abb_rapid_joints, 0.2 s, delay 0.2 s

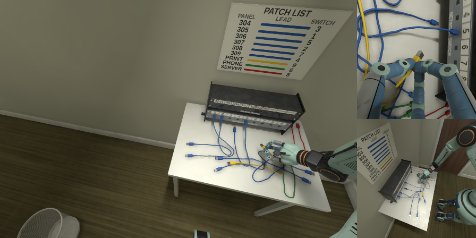R joints 31 40 116 -88 -46 85, 479 -118 90, 54 46 -70, 83 -44 35, 1, tips 0 -11 146, 3 1 141, -7 10 146. Torso joints 266. Base. Camera 47 226 758, 61 13 -78, 21 -98 0
MoveAbsJ [31.4,40.1,115.7,-87.9,-46.4,84.7], vmax, fine, tool0;
g_MoveTo 1.2;
Set_thumb [0.0,-10.8,145.6];
Set_index [2.7,1.4,140.8];
Set_middle [-6.7,9.9,145.5];
Set_torso [265.7];
Set_base [0.0,0.0,0.0];

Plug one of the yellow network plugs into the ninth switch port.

MoveAbsJ [30.5,37.6,116.0,-61.7,-36.8,86.7], vmax, fine, tool0;
g_MoveTo 0.0;
Set_thumb [0.0,-7.7,144.7];
Set_index [7.7,4.2,144.4];
Set_middle [-5.4,2.6,142.7];
Set_base [0.2,0.0,0.0];
